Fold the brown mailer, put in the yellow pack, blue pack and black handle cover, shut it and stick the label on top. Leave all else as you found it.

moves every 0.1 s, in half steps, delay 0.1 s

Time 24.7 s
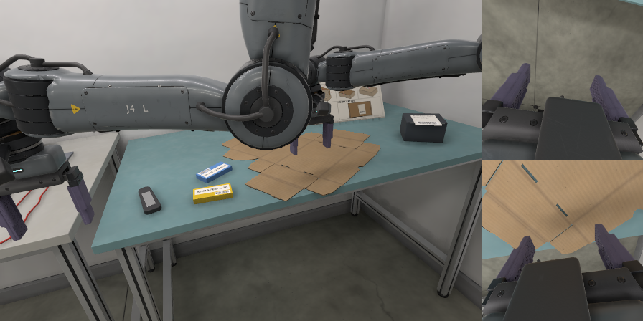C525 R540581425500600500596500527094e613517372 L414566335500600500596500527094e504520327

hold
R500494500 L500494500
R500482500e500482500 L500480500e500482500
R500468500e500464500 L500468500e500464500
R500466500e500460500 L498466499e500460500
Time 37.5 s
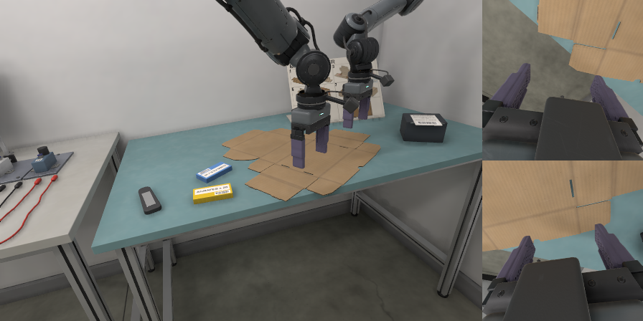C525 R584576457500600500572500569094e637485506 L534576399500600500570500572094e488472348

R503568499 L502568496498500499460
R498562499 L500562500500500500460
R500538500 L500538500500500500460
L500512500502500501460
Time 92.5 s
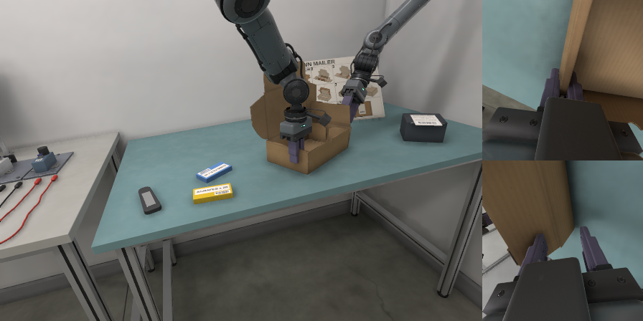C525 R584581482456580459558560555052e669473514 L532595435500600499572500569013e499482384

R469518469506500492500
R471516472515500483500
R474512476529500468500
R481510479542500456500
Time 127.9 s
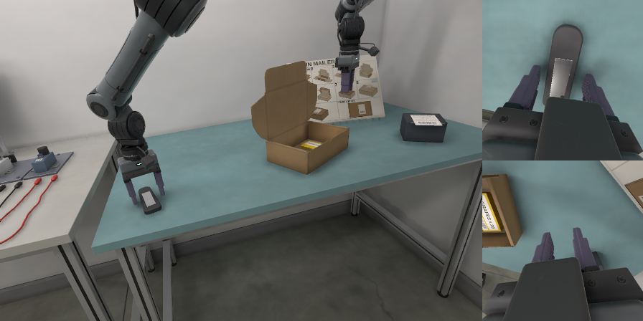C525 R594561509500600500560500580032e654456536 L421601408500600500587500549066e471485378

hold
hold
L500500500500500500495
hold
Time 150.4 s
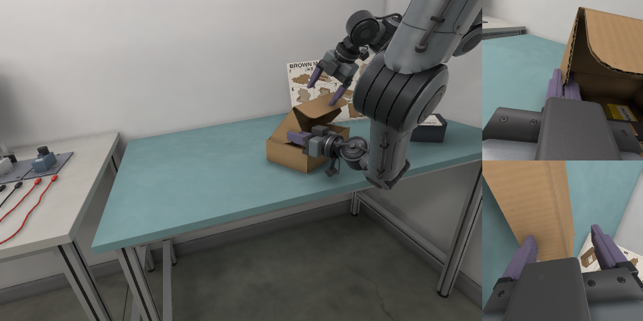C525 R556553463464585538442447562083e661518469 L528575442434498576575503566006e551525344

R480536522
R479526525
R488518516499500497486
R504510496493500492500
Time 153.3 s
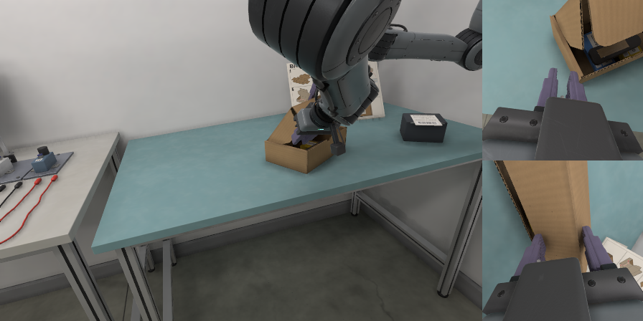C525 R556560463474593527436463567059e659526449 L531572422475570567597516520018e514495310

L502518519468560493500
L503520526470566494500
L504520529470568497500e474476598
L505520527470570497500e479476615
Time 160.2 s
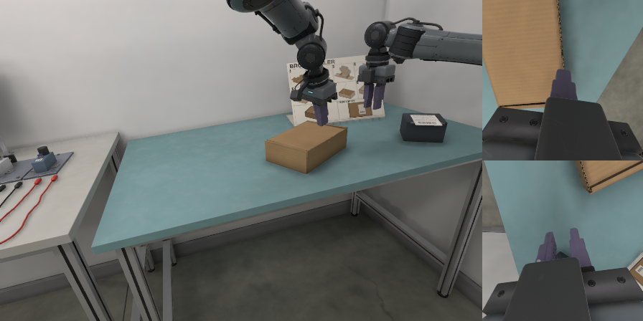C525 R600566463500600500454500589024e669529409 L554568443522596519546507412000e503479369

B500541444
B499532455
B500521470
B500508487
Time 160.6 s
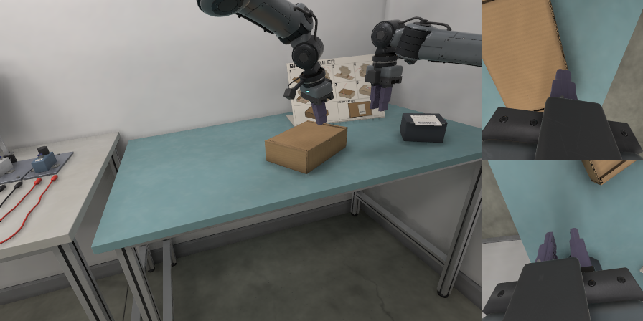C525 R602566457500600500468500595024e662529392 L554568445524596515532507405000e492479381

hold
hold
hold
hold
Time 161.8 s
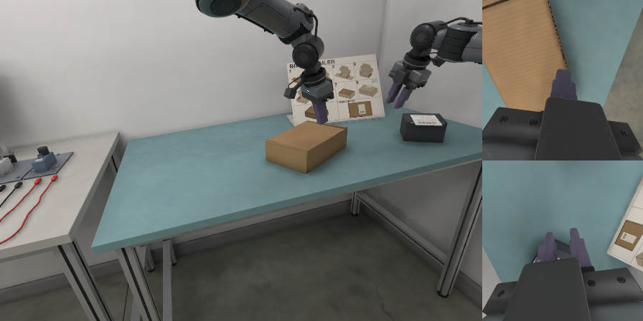C525 R620566467486592538459460582024e676528375 L554568446525596515531507405000e491479383

R553510475561518517500e642446470
R554512468562522515500e585454450
R551512465562524515500e534468432
R553510461562524515500
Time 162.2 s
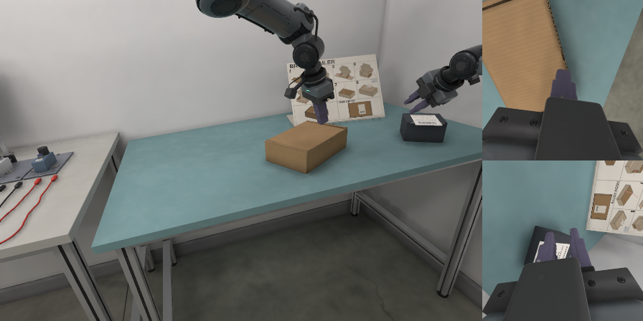C525 R631568462484564575477423560024e703519365 L555568446525596515531507405000e491479383

R557508461562524515500
R557508461562524515500
R554506458562524515500
R548506457558522513500
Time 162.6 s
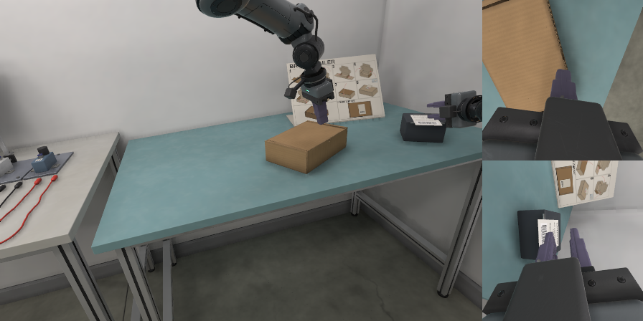C525 R643570454495522597495402521024e701516351 L555568446525596515531507405000e491479383

R528504471537512507500
R507502490
hold
R502500501
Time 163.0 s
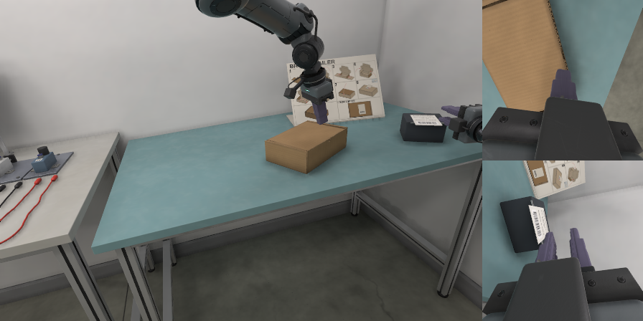C525 R648571449502500600500400500024e691518347 L554568446525596515531507405000e491479383

R500504500
R504528511
R507554521
R506562532500498500500
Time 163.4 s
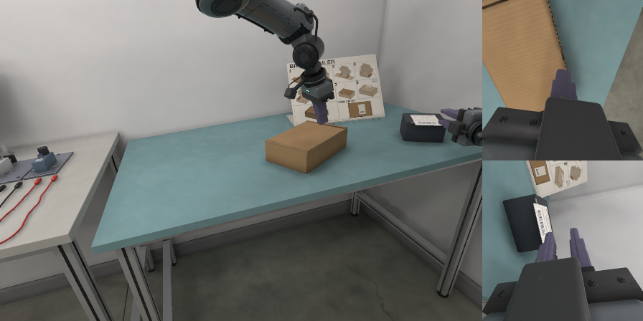C525 R649575450502500600500400500024e689519348 L555568446525596515531507405000e491479383

R504556538
R504532538
R501510534
R501502530
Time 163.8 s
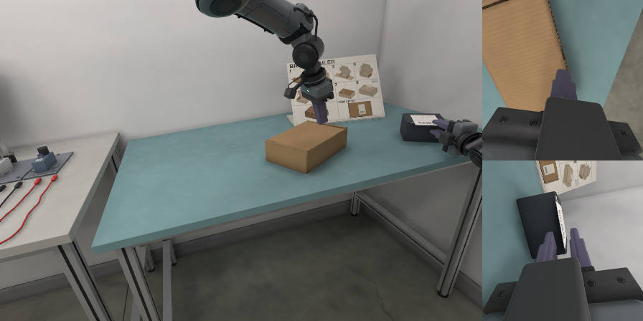C525 R650584458501499600500400499024e682524356 L554568446525596515531507405000e491479383

R500500527
R500500518
hold
hold
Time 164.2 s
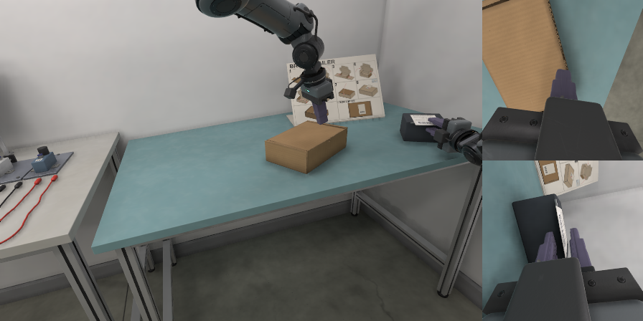C525 R650584463501500600500400500024e682525359 L554568446525596515531507405000e491479383

R500500500500500500476
hold
hold
hold
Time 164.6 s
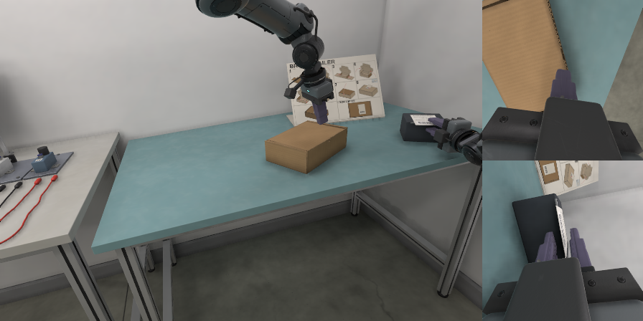C525 R650584463501500600500400500024e682525359 L554568446525596515531507405000e491479383

hold
hold
hold
hold
R498466499
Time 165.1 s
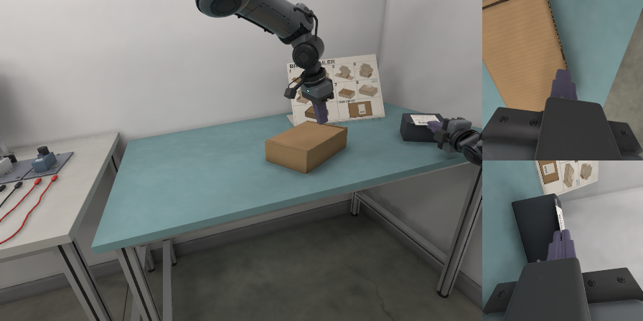C525 R650584463501500600500400500000e682525359 L554568446525596515531507405000e491479383

R494434499500498500500
R472440497498490499500
R450460498498482499500
R428476502498474499500
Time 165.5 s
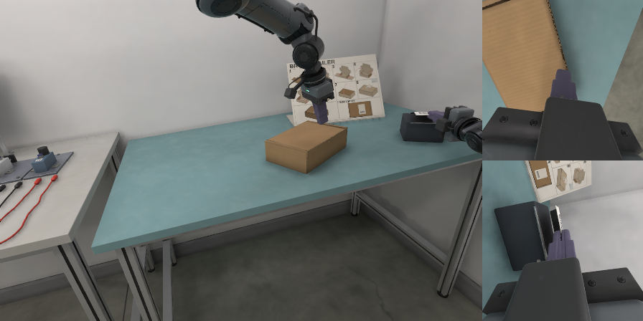C525 R648575463498501600499400501000e689522357 L555568446525596515531507405000e491479383

R414492502498470499500
R410498502498468499500
R408498501498468499500
R409498499498468499500
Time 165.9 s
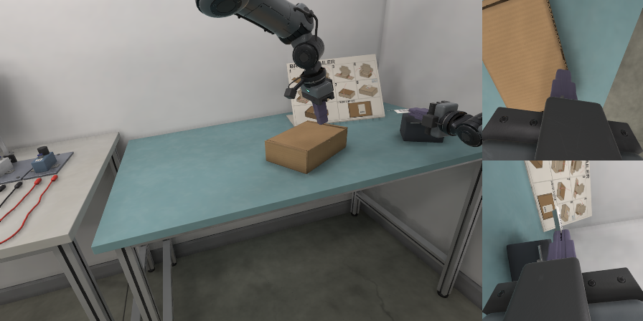C525 R630572463477502597498400502000e693522362 L554568446525596515531507405000e491479383

R410498498496466498500 L497500505500498500500
R410498498496466498500 L485496535499482506500
R411498499498468499500 L473492569498466513500
R409498499496468498500 L466490586499460515500
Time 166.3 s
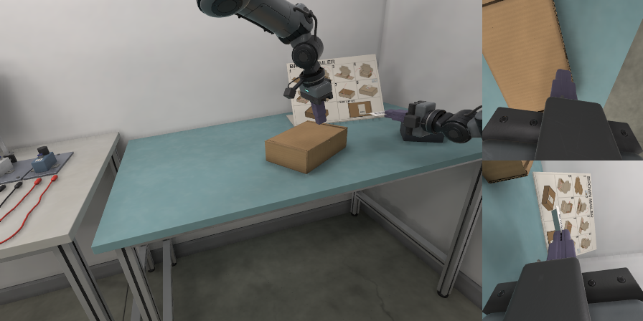C525 R609571463454505589497400504000e695523370 L553568449522596516536507407000e492479384

R410498498497466496500 L465492585500460513500
R412498497496466498500 L465496579498462513500
R412500497496468498500 L470506570498466513500
R411498496498468499500 L480532546500478509500
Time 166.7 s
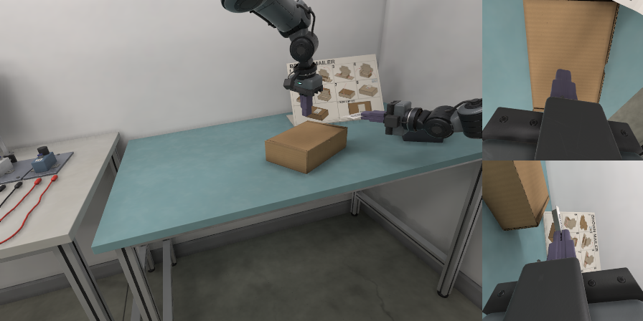C525 R589571462434507575494400504000e693525381 L546567467507598519561511422000e502477395

R411498496496466498500 L490556520500490504500
R411498494496466498500 L496544504501496503500
R418502495496468498500
R430516497496474498500 L497502501
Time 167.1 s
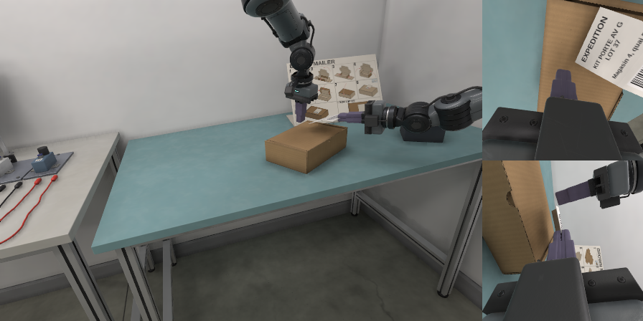C525 R570570461418509556492400504000e686525394 L543575474501598519569514429000e510480399

R450528498498482499500
R475522497500490500500
L501500498
hold
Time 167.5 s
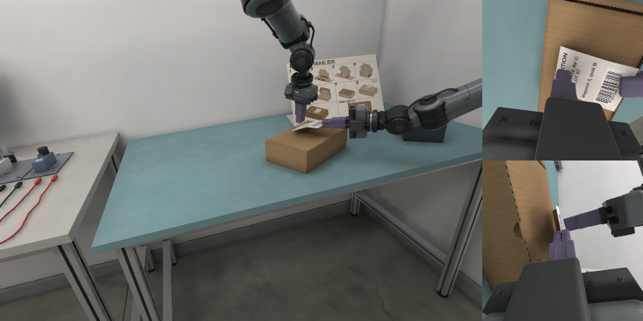C525 R558575461411510544491400504000e678526401 L542575474500598520569514429000e510480399

R500500500
R498502499 L500504500
R500516500 L499528502
R500526500 L502550501
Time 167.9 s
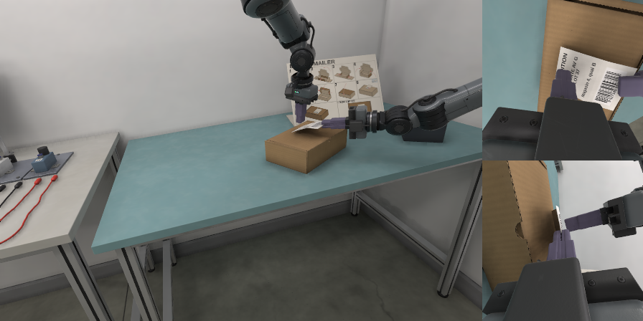C525 R558575461410510543491400504000e678526401 L543575474500598520569514429000e510481399

R501520498 L502542496
L500522496
L499512497e502500501
R500500500498500499513 L498514495
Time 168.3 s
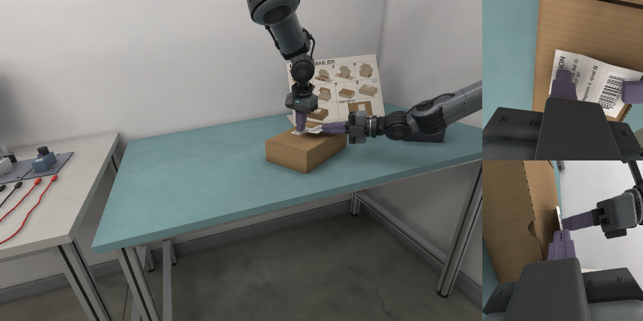C525 R558579461411510544491400504000e676526401 L543583474501598520569514429000e514484399

L499516493
hold
hold
hold
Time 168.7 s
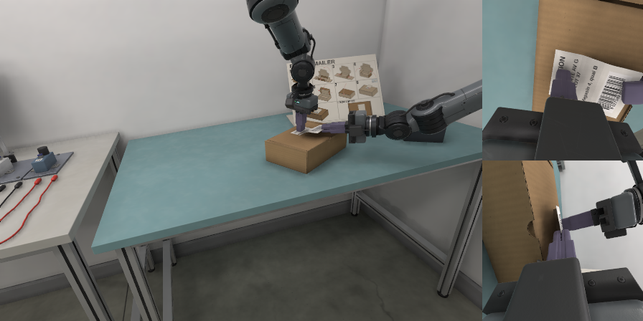C525 R558579461411510543491401505000e676526401 L543583474500598520569514429000e513483399

hold
R504500497
R521496490
R542494478
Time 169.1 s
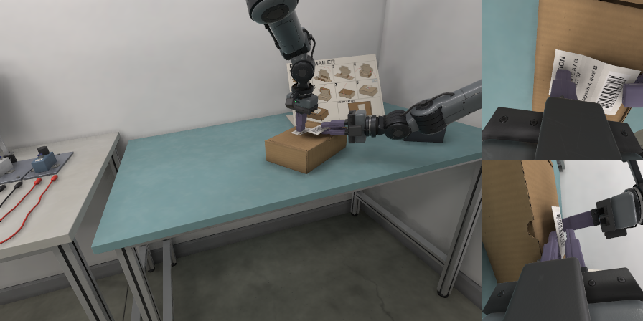C525 R558579461411510543491401505013e676526401 L543583474500598520569514429000e513483399

R571490466
R590484458501500498540 L494514495
R569476465500500500540 L495502497
R543472477502500501540 L499488497499500502528
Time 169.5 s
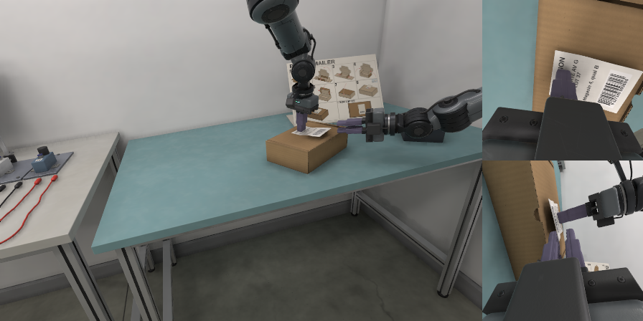C525 R572576454411511543490401505013e690523397 L543583474501598520569514429000e513483399

R531470482501500503540 L516486481
R533472483499500502540 L536492464
R538474483500500500527 L546500452
R533476483 L545500455
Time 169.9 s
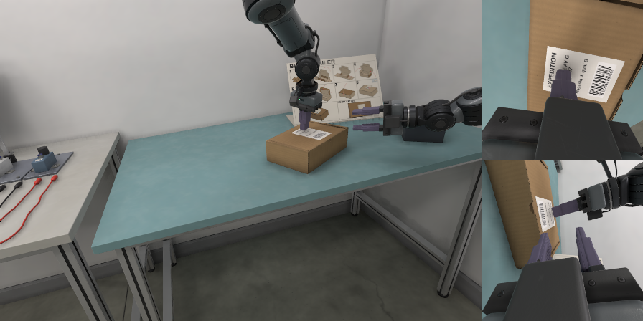C525 R580570450411511543491401505047e701520394 L547581469500598520569514429000e511484398

R518484491 L527508473
L508514493
R499500502 L498514499
L499512497
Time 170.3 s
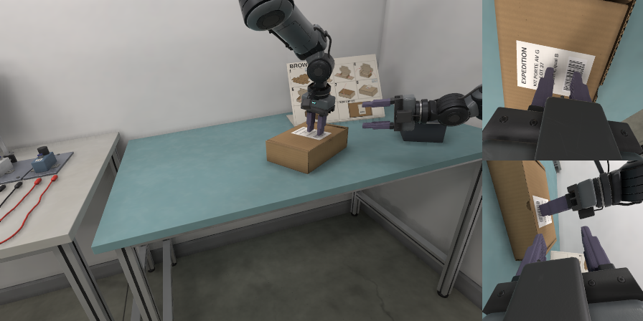C525 R585566448411511544490401505060e707517393 L553583463500598520569514429028e510486395

L501514494
L500516491
L500518491
hold
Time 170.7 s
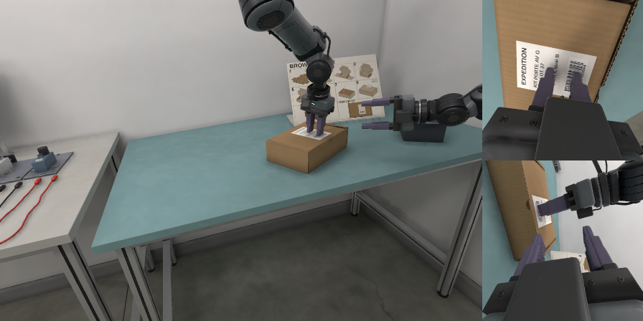C525 R585566448411510544491401505060e707517393 L553583463500598520569514429027e510487395

hold
L500518491500500500500
R502500496
R504502496
R505502494
hold
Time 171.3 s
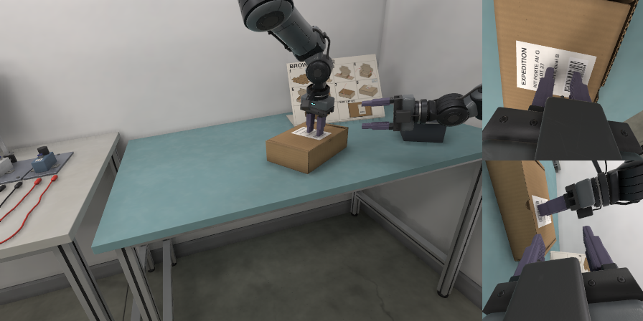C525 R585566448411510543491401505060e707517393 L553583463501598520569514429027e510487395

hold
hold
L495480491500500500540e487488500
L487446487498498499540e468472497
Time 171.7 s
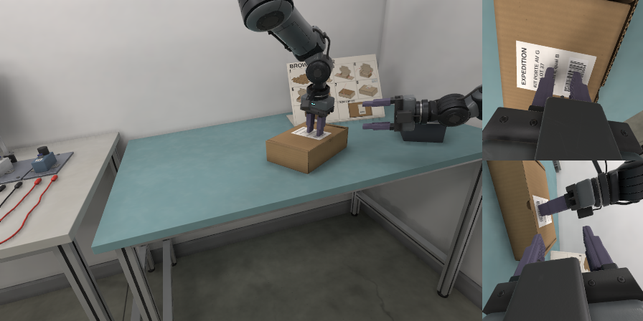C525 R585566448411510544491401505060e707517392 L553583463501598519569514429028e510487395

L464442473497494496540
L443460454494492495540
L431474437493490492540
L430478434493488492527
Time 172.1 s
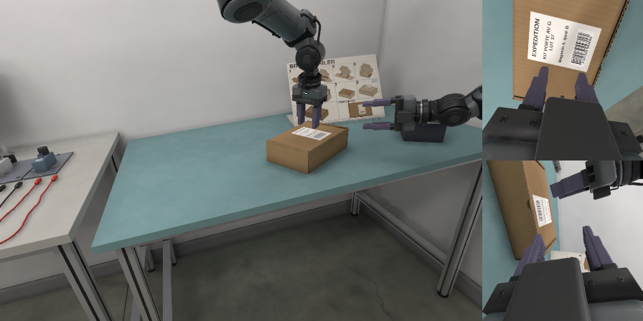C525 R585566447411510543491401505060e707517392 L544572455503599516573509432050e500482390

L428480433493488492500
L430480434493490492500
L428480433493490492500e444474432
L434480440493490492500
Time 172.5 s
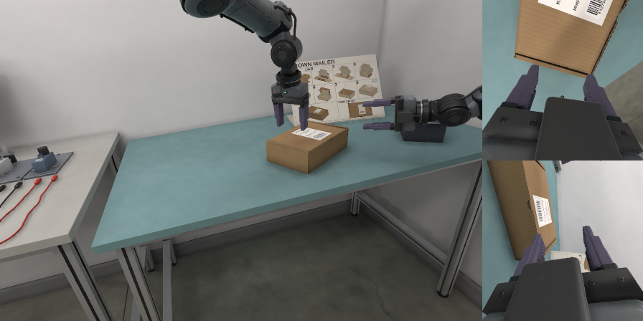C525 R585566447411510543491401505060e707517392 L528568440508599512579501438070e485479375

L460488464496494496500
L488498488
hold
hold
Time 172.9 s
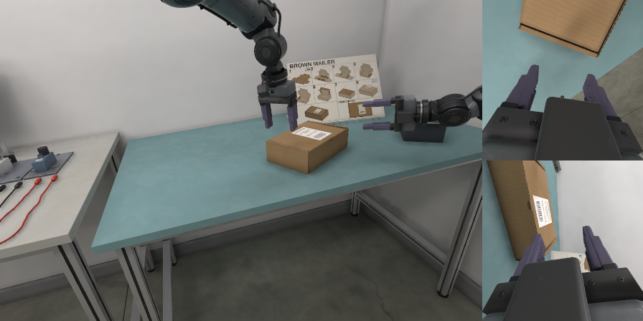C525 R585566447411510543491401505060e707517392 L521566433510599510581498441070e478475366

hold
hold
hold
hold
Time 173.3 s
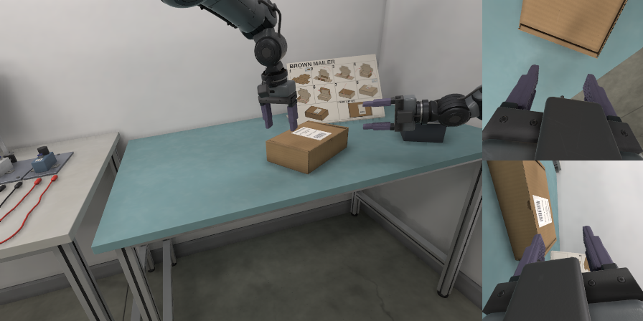C525 R585566447411510543491401505060e707517392 L521566433510599510581498441070e478475366

hold
hold
hold
hold
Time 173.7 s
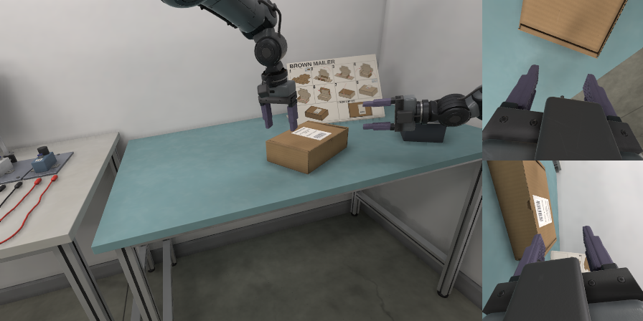C525 R585566447411510543491401505060e707517392 L521566433510599510581498441070e478475366

hold
hold
hold
hold
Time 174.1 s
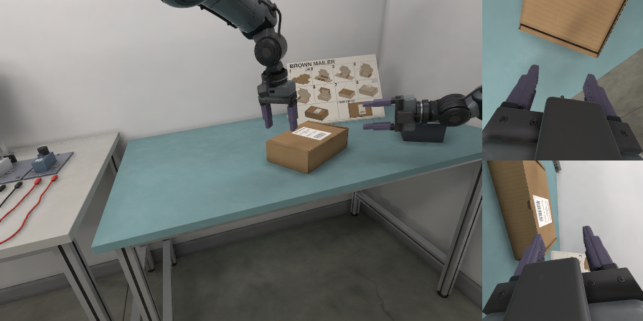C525 R585566447411510543491401505060e707517392 L521566433510599510581498441070e478475366

done
